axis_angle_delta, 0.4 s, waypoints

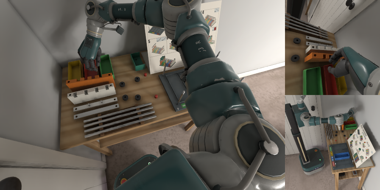R 590 -79 123, 12 9 -99, -60 80 0, 13, tips 15 33 124, 23 61 125, 6 61 125, -10 40 66, -22 39 60. Base. Head -32 59. Camera 112 -40 563, 44 -27 -86, -53 -85 0

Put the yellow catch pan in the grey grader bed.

position: 4.5 5.4 -1.4; rotation: 0.05 -0.12 -0.99 18.0; gripper: 1.3; thumb: 0.0 0.0 0.0; index: 0.0 0.0 0.0; middle: 0.0 0.0 0.0; ring: 0.0 0.0 0.0; little: 0.0 0.0 0.0
base: 0.0 0.0 0.0
